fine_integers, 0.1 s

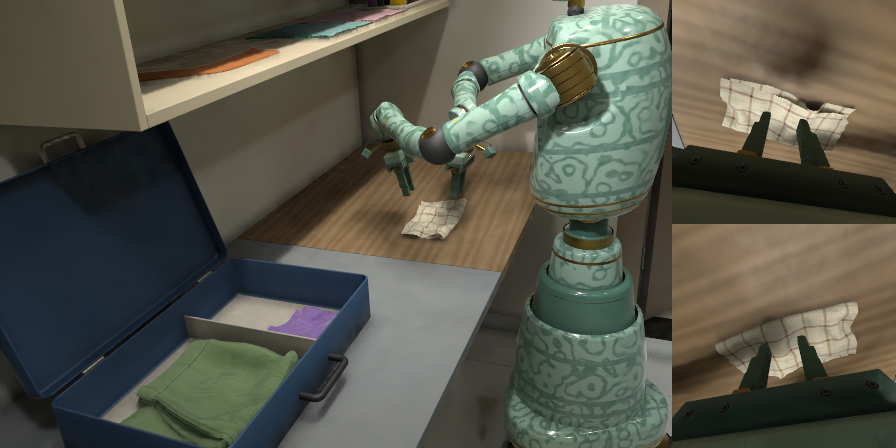R 344 35 95, 12 1 -99, 8 100 2, 36. L 480 49 97, -25 0 -97, 5 -100 -2, 36. Base. Camera -53 1706 748, 39 -83 -39, -92 -38 -9
34446,3454,9509,1295,30168,294,3617,47960,4926,9689,-31053,-792,3996,3585,0,0,0

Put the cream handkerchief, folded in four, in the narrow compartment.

34177,4393,9056,334,29685,-50,3617,47981,4263,9246,-31201,192,3760,3585,0,-10,1
